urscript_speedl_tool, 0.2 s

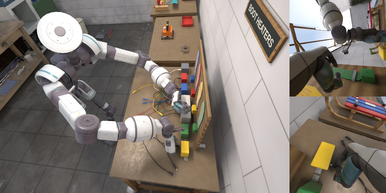R 89 1100 414, 31 89 33, -24 41 -88, 0, tips 25 43 133, 27 69 136, 9 56 79. L 184 871 545, 72 6 -69, 55 57 62, 11, tips 24 -36 133, 26 -80 136, 9 -54 93. Base. Camera 1127, -9 78 62, 99 11 0

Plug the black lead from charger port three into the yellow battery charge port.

speedl(in_tool([0.018, 0.002, 0.006, 0.00, -0.01, 0.00]), a=5) # right
rq_move(255) # right
set_thumb([0.000, 0.000, 0.000]) # right
set_index([0.000, 0.000, 0.000]) # right
set_middle([0.000, 0.000, 0.000]) # right
speedl(in_tool([0.000, 0.000, 0.000, 0.00, 0.00, 0.00]), a=5) # left
rq_move(231) # left
set_thumb([0.000, 0.000, 0.000]) # left
set_index([0.000, 0.000, 0.000]) # left
set_middle([0.000, 0.000, 0.000]) # left
set_base([0.000, 0.000, 0.00])
